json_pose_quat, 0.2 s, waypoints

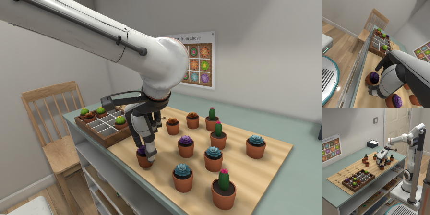R 444 -19 65, -1 0 -100, 26 97 0, 40, tips 21 24 177, 21 109 178, 9 62 105, -14 57 94, -30 56 84. Base. Camera 201 -396 375, 61 70 -39, 72 -68 -10
{"arm": {"position": [0.444, -0.019, 0.065], "rotation": [0.003, -0.130, -0.992, -0.001], "gripper": 0.040, "thumb": [0.021, 0.024, 0.177], "index": [0.021, 0.109, 0.178], "middle": [0.009, 0.062, 0.105], "ring": [-0.014, 0.057, 0.094], "little": [-0.030, 0.056, 0.084]}, "base": [0.000, 0.000, 0.000]}

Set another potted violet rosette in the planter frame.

{"arm": {"position": [0.444, -0.020, 0.059], "rotation": [0.001, -0.130, -0.992, -0.001], "gripper": 0.034, "thumb": [0.021, 0.028, 0.177], "index": [0.021, 0.103, 0.178], "middle": [0.008, 0.062, 0.105], "little": [-0.030, 0.055, 0.084]}}
